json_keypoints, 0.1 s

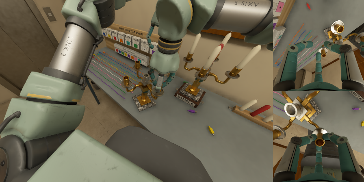R 384 75 238, 5 2 -100, -36 -93 -4, 21, tips 0 -14 146, 17 12 146, -17 12 146. L 584 152 311, -2 3 -100, -56 -83 -1, 35, tips 0 26 147, 22 -13 146, -22 -13 147. Base. Camera 98 36 499, 61 30 -73, 44 -90 0
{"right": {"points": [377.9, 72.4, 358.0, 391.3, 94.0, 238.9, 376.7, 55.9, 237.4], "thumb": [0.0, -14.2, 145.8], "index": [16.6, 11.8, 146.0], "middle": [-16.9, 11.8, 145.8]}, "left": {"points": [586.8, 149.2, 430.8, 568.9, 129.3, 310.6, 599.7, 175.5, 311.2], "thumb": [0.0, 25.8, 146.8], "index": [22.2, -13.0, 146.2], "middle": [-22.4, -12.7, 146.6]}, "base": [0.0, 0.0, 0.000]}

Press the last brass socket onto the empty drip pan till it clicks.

{"right": {"points": [378.5, 71.9, 352.6, 389.0, 86.2, 233.2, 379.9, 62.4, 232.3], "thumb": [0.0, -6.1, 141.8], "index": [-4.2, 5.4, 136.1], "middle": [5.1, 3.0, 133.3]}, "left": {"points": [587.1, 149.5, 430.6, 569.1, 129.5, 310.4, 600.0, 175.8, 311.0], "thumb": [0.0, 25.3, 147.0], "index": [21.7, -12.5, 146.4], "middle": [-21.7, -12.5, 146.6]}, "base": [0.0, 0.1, 0.000]}
